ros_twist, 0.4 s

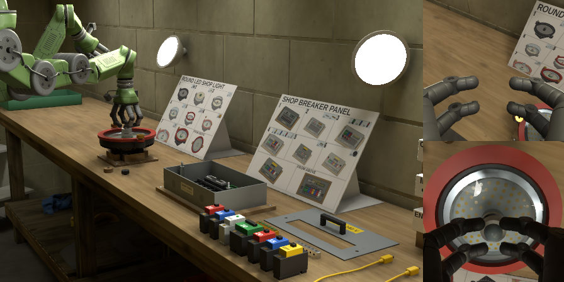R 602 152 117, 0 1 -100, -26 97 0, 16, tips 19 -17 130, 18 15 131, -18 15 131, -18 -15 131. L 593 367 334, 61 32 -72, 47 -88 0, 36, tips 18 26 131, 18 -26 130, -18 -26 130, -18 26 131. Base. Camera -240 -1791 544, 51 83 -22, 85 -53 0

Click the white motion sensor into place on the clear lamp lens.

right_twist: {linear: {x: 0.000, y: 0.000, z: 0.000}, angular: {x: 0.00, y: 0.00, z: 0.00}}
right_gripper: {position: 0.003}
right_thumb: {thumb_x: 0.000, thumb_y: 0.012, thumb_z: 0.000}
right_index: {index_x: 0.000, index_y: -0.014, index_z: 0.000}
right_middle: {middle_x: 0.000, middle_y: -0.015, middle_z: 0.000}
right_ring: {ring_x: 0.000, ring_y: 0.014, ring_z: 0.000}
left_twist: {linear: {x: 0.000, y: 0.000, z: 0.000}, angular: {x: 0.00, y: 0.00, z: 0.00}}
left_gripper: {position: 0.036}
left_thumb: {thumb_x: 0.000, thumb_y: 0.000, thumb_z: 0.000}
left_index: {index_x: 0.000, index_y: 0.000, index_z: 0.000}
left_middle: {middle_x: 0.000, middle_y: 0.000, middle_z: 0.000}
left_ring: {ring_x: 0.000, ring_y: 0.000, ring_z: 0.000}
cmd_vel: {linear: {x: 0.000, y: 0.000}, angular: {z: 0.000}}
